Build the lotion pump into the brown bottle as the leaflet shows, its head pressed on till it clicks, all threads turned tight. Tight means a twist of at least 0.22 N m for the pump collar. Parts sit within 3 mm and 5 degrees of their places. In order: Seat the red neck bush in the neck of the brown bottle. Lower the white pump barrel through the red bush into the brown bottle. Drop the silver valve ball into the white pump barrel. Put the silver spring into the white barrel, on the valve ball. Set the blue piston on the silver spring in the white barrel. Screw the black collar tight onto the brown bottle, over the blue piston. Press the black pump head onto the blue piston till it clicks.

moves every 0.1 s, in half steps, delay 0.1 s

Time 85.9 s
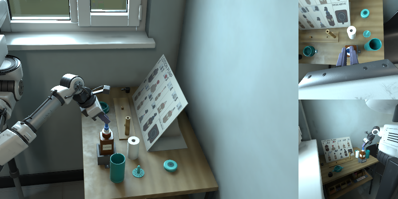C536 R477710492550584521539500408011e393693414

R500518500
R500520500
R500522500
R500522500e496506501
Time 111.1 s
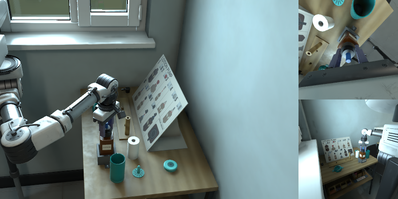C536 R476725491500600500442500418042e419681422

R499502498500614500500e493474501
R499502498498614501500
R499502498498616501500
R499502498498616501500e497474503
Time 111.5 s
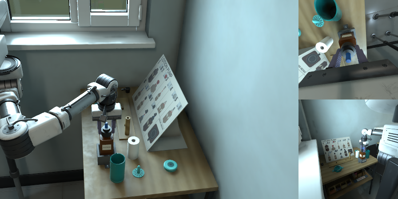C536 R476725491500600500400500501042e417675422

R499502498500616503500e495466504
R499502498500616503500
R499502498498614501500e495470504
R499502498498614501500
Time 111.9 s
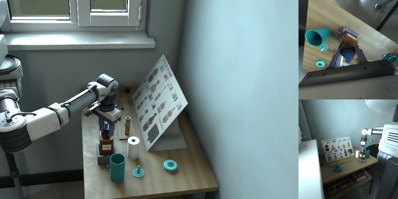C536 R476725491500600500429500570042e416670423

R499502498498616501500e494468505
R499502498498616501500e494464508
R499502498498616501500
R499502498498616501500e495462509
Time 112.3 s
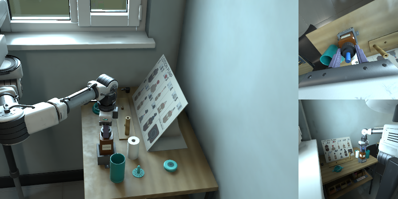C536 R476725491500600500507500600042e415663424

R499502498498614501500e497484503
R499502498498614501500
R499502498500616503500e504496505
R499502498500616503500e503504500
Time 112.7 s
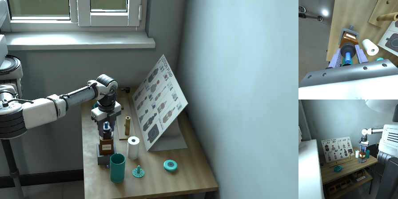C536 R476726491500600501586499551042e414659425

R499500498500614503500
R499500498500614503500
R497500500498590501500
R498500501498544501500
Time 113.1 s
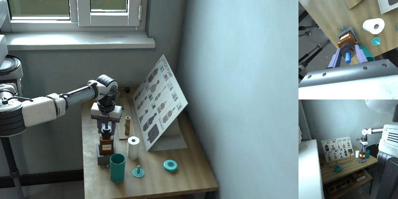C536 R476726491500600501597500478042e414657425

hold
R500500500
hold
R500500500501500502511
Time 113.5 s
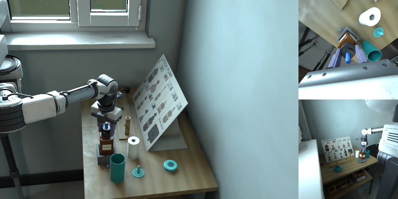C536 R476726491500600500591500459042e414655426

hold
hold
hold
hold
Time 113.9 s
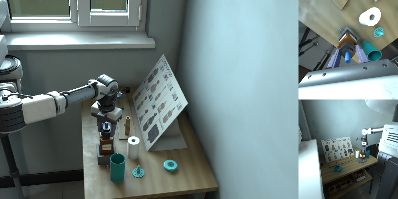C536 R476726491500600500591500459052e414655426

hold
R500500500500476500500
R500500500500432500500
R500500500500402500500e506530492
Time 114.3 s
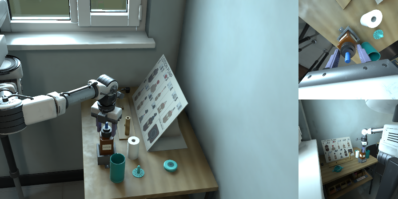C536 R476726491500600500596500472053e414656426

R500500500500392500500
R500500500500390500500e506532492
R500502500502390499500
R500502500502390499500e506532495
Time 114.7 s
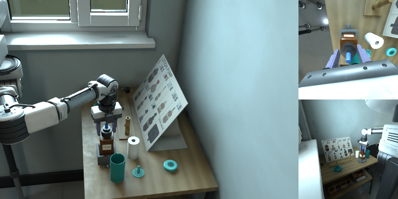C536 R476726491499600500586500551053e415663424

R500500500500390500500
R500500500500390500500e506522498
R500500500500390500500
R500500500500390500500
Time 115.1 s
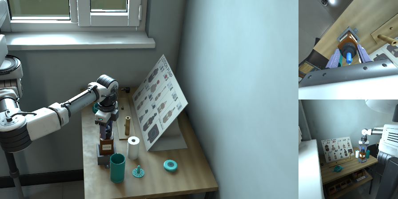C536 R476726491499600500521500598053e416670423

R500500500502390499500e504524499
R501500502502392499500
R498500501500392500500
R498500501500390500500e504518499
